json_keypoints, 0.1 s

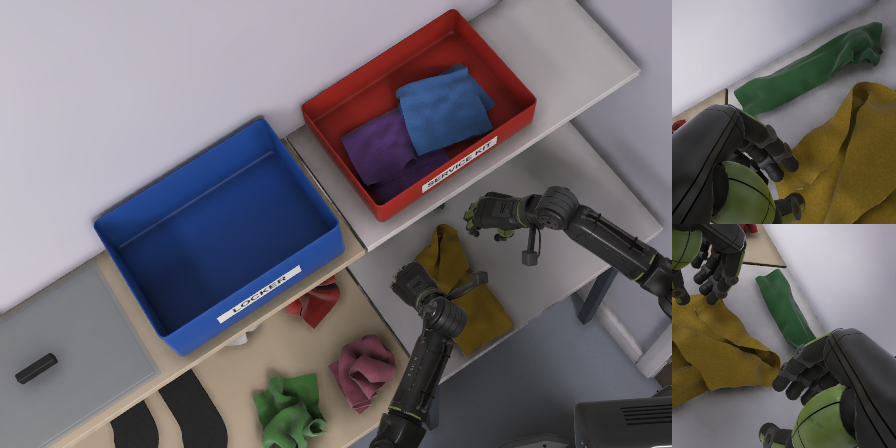R 560 -180 94, 6 4 -100, 80 60 7, 29, tips 15 25 124, 21 68 125, 4 69 125, -12 69 122, -27 72 110. L 563 -18 43, 11 -16 -98, -99 -8 -10, 18, tips 14 -30 124, 22 -63 126, 3 -63 126, -13 -63 121, -28 -64 109. Base. Camera 50 321 1932, 36 -13 -92, -55 -83 -10
{"right": {"points": [553.5, -184.4, 214.0, 540.6, -194.7, 92.6, 580.0, -165.3, 96.0], "thumb": [15.1, 24.5, 124.0], "index": [21.1, 68.5, 124.8], "middle": [4.1, 69.1, 125.1], "ring": [-12.5, 69.4, 121.7], "little": [-27.1, 71.5, 109.6]}, "left": {"points": [549.4, 0.8, 160.6, 544.1, -19.6, 41.0, 581.7, -16.7, 44.8], "thumb": [14.1, -30.4, 123.6], "index": [22.1, -63.2, 126.0], "middle": [3.4, -63.3, 126.0], "ring": [-12.8, -62.6, 121.5], "little": [-27.9, -64.4, 109.2]}, "base": [0.0, 0.0, 0.000]}

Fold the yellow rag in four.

{"right": {"points": [552.8, -185.8, 213.7, 539.9, -196.2, 92.3, 579.3, -166.6, 95.6], "thumb": [15.3, 24.4, 124.0], "middle": [4.1, 68.7, 125.1], "ring": [-12.5, 69.3, 121.8], "little": [-27.1, 71.3, 109.6]}, "left": {"points": [541.9, 2.7, 157.3, 538.9, -21.3, 38.3, 575.0, -16.8, 42.1], "thumb": [14.2, -30.5, 123.6], "index": [21.5, -62.6, 125.9], "middle": [3.8, -63.2, 125.2], "ring": [-12.8, -62.8, 121.6], "little": [-27.9, -64.0, 109.2]}, "base": [0.1, 0.0, 0.000]}
